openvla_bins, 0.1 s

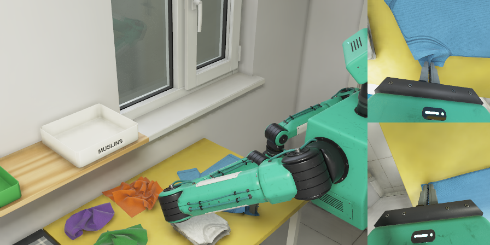R 358 228 1860, 0 87 49, -70 35 -62, 3. L 260 323 1692, -1 87 49, 71 -35 62, 4. Base. Camera 1907, 0 -87 -49

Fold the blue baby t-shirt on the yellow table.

128 128 128 128 127 128 9 128 128 128 128 128 128 9 128 128 128
